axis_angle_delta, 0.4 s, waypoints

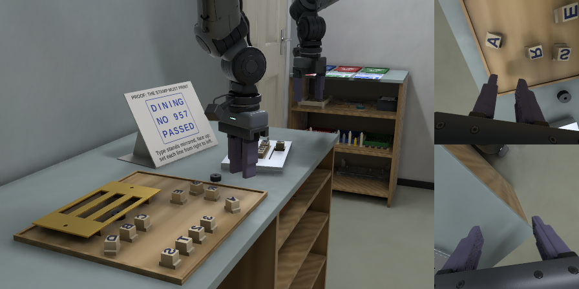R 249 -309 113, 0 0 -100, -59 -81 0, 74. L 219 313 71, 0 0 -100, 90 -44 0, 29. Base. Camera -116 1145 382, 41 -87 -28, -91 -42 -1

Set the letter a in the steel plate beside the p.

right position: 0.0 0.0 0.0; rotation: -0.99 0.09 -0.05 0.1
left position: -0.5 5.5 -1.9; rotation: 0.00 -0.01 -1.00 5.0
base: 0.0 0.0 0.0
